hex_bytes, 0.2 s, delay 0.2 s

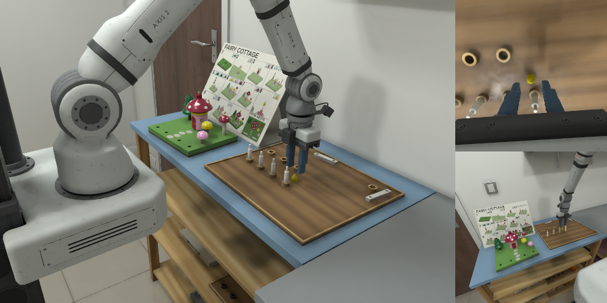R 187 486 911, 0 100 0, 53 0 -85, 34. Base. Camera 1342, 0 44 90, 100 -1 0

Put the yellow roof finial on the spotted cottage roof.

8027F585F800800800B90800800800
